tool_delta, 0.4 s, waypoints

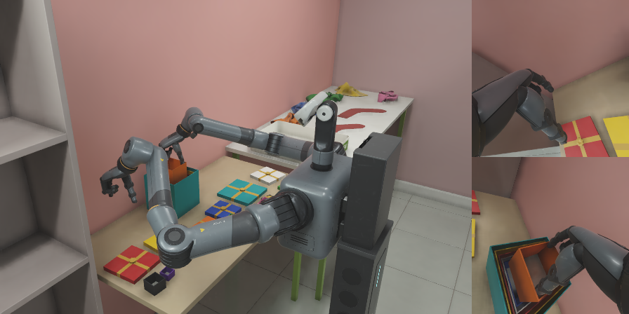R -273 740 1554, -4 100 -1, -99 -4 -10, 58, tips 15 -8 123, 27 89 126, 6 44 75, -13 40 67. L -391 705 1217, 0 100 0, 94 0 -33, 62, tips 14 14 121, 27 -85 126, 6 -44 75, -13 -40 67. Base. Camera 1698, 0 42 91, 100 -1 0

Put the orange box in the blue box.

R501500501500500500519t499487495i501512498m500500500r500500499 L500500500500500500501t500500500i500500500m500500500r500500501 B500500500
